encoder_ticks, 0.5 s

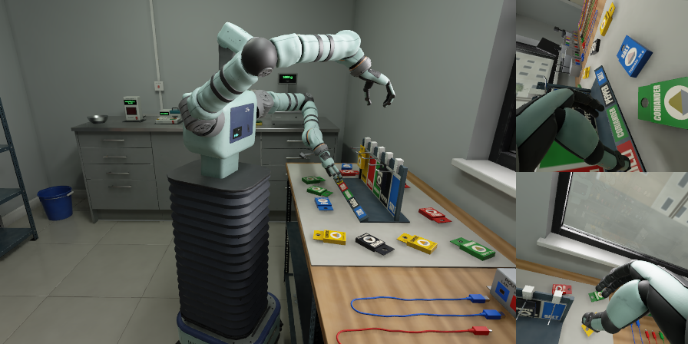R joints 123 45 -89 80 -104 70 -126, 565 12 431, 2 34 -94, 100 0 2, 34, tips 12 16 104, 18 63 105, 3 63 105. L joints 55 82 -82 135 25 -50 56, 409 238 81, 39 23 -89, -61 79 -7, 71, tips 12 2 104, 18 -81 105, 3 -81 105. Torso joints 302. Base. Camera 650 -1030 538, -41 85 -33, 90 43 0
3445,2557,1033,2962,870,2839,610,34,12,16,104,18,63,105,3,63,105,2676,2986,1118,3581,2337,1482,2684,71,12,2,104,18,-81,105,3,-81,105,302,0,0,2048

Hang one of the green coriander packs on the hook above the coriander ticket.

3445,2557,1033,2960,870,2839,609,34,12,16,104,18,62,105,3,63,105,2652,3234,1028,3604,2489,1839,2488,71,12,2,104,18,-81,105,3,-82,105,302,0,0,2048
